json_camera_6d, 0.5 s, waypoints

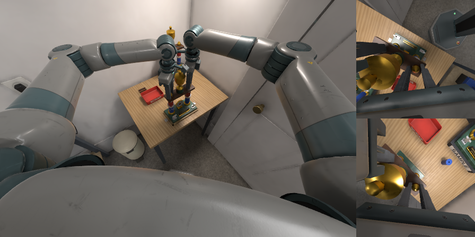R 65 -205 714, 0 51 86, 29 -82 49, 26. L -46 -137 675, 0 51 86, -30 82 -48, 34. Base. Camera 728, 0 -51 -86
{"right": {"position": [0.065, -0.205, 0.714], "rotation": [-0.956, -0.254, 0.147, 0.294, -0.822, 0.487], "gripper": 0.026}, "left": {"position": [-0.046, -0.137, 0.675], "rotation": [0.955, 0.254, -0.152, -0.296, 0.824, -0.484], "gripper": 0.034}, "base": [0.000, 0.000, 0.000]}

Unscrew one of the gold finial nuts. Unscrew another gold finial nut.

{"right": {"position": [0.065, -0.205, 0.713], "rotation": [-0.811, 0.503, -0.299, -0.585, -0.697, 0.415], "gripper": 0.000}, "left": {"position": [-0.046, -0.138, 0.675], "rotation": [0.810, -0.507, 0.296, 0.587, 0.697, -0.413], "gripper": 0.000}, "base": [0.000, 0.000, 0.000]}
